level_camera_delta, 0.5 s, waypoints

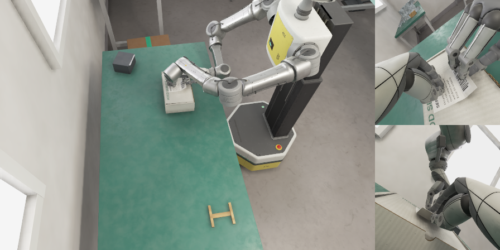R 2 1183 1061, -78 62 -10, -61 -79 -8, 4, tips 17 39 134, 25 59 135, 6 60 135, -11 56 130. L -71 1202 1055, 1 100 -3, 22 -3 -97, 0, tips 18 -47 132, 24 -58 133, 7 -59 133, -11 -63 131. Base. Camera 1296, 1 84 54, 100 -1 0

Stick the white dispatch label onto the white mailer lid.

R501499499500500500530t497483500i500512501m500512501r500517501 L501505497499500500510t498509503i502493503m500496503 B500500500
